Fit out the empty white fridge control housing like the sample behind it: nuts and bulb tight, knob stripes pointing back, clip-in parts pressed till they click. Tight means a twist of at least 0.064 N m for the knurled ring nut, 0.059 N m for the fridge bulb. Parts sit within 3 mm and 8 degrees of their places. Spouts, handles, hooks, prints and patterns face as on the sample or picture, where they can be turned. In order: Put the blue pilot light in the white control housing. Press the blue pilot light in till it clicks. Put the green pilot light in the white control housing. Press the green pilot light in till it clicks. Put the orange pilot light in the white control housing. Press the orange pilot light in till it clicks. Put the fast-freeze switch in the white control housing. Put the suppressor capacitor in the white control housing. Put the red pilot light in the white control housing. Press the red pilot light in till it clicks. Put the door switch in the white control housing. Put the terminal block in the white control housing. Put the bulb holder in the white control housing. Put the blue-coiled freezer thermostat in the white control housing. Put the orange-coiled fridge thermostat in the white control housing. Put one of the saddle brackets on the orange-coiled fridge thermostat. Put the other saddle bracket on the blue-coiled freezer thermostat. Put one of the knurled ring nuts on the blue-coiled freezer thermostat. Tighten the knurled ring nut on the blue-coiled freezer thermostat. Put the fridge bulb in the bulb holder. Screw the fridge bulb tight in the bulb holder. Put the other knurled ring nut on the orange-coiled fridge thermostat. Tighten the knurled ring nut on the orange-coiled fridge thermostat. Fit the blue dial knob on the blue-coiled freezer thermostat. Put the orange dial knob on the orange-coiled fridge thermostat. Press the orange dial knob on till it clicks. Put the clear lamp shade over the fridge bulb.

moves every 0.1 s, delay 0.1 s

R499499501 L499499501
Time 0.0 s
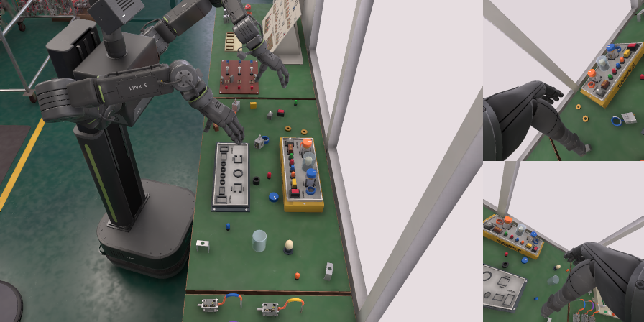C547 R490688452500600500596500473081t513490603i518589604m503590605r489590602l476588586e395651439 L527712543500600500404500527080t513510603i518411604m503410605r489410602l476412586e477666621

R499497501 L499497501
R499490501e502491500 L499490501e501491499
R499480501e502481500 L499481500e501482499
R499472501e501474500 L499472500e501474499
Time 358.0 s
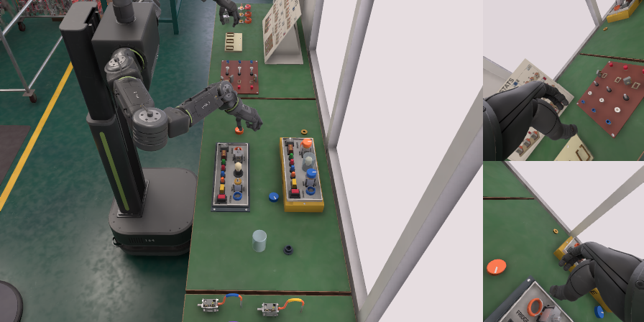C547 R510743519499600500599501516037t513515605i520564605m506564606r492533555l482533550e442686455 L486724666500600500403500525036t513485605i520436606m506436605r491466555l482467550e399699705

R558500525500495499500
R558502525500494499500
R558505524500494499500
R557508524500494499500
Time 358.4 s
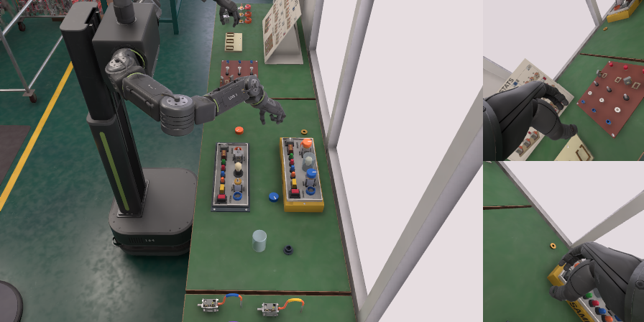C547 R531743528499600500597501522038t513514605i520565605m506564606r492533555l482533550e459684467 L486724666500600500403500525036t513485605i520436606m506436605r491466555l482467550e399700705

R557512524500494498500
R555517523500494498500e534514549
R549524521500495498500
R541530517500496498500
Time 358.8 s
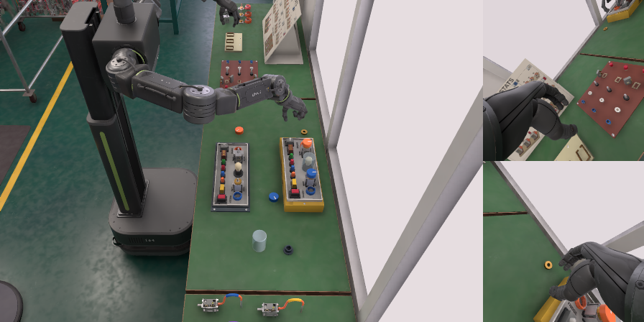C547 R552747537499600500595501530038t513514605i520565605m506564606r492533555l482533550e472687483 L486724666500600500403500525036t513485605i520436606m506436605r491466555l482467550e399700705

R528532511500497498500
R516529505
R506519501
R501509499
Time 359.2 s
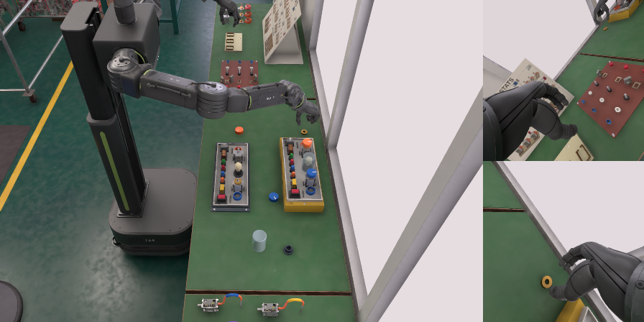C547 R563758542499600500594501534038t513514605i520565605m506564606r492533555l482533550e479696496 L487724666500600500403500525036t513485605i520436606m506436605r491466555l482467550e399700705

hold
hold
hold
R497505499
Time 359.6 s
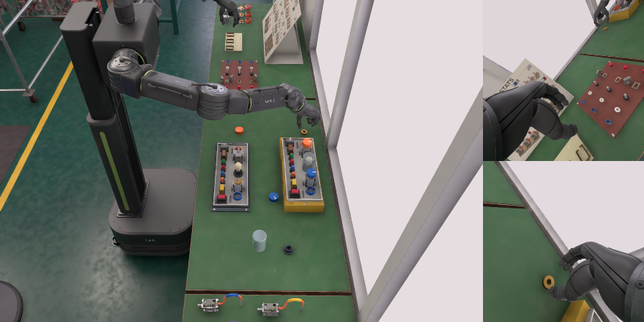C547 R564760542500600500594500534038t513514605i520565605m506564606r492533555l482533550e479697497 L486724666500600500403500525036t513485605i520436606m506436605r491466555l482467550e399700705

R496512499500499501500
R496517499
R497519499
R498516499
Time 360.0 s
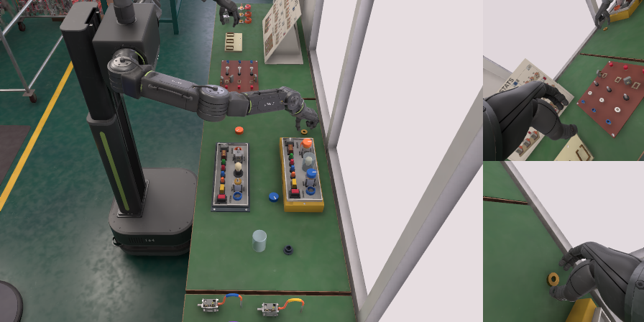C547 R563765542499600500594501535038t513514605i520565605m506564606r492533555l482533550e479699498 L486724666500600500403500525036t513485605i520436606m506436605r491466555l482467550e399700705

R498511499
R498506499
R499503499
hold
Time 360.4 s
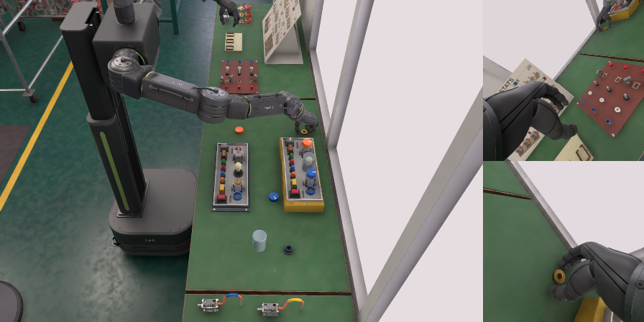C547 R563768542499600500594501535038t513514605i520565605m506564605r492533555l482533550e479702498 L486724666500600500403500525036t513485605i520436606m506436605r491466555l482467550e399700705

Rm500501500
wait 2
Rt500505500i500495500m500495500
hold
Rt500505500
